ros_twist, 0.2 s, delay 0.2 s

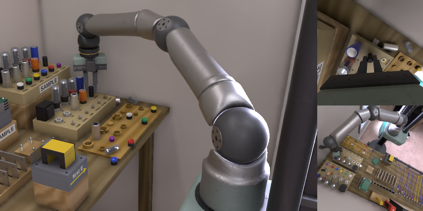R 624 -394 76, 0 0 -100, -82 -57 0, 17. Camera -53 745 660, 31 -84 -44, -93 -36 3

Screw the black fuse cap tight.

twist: {linear: {x: 0.001, y: 0.001, z: -0.001}, angular: {x: 0.01, y: 0.00, z: -2.01}}
gripper: {position: 0.014}
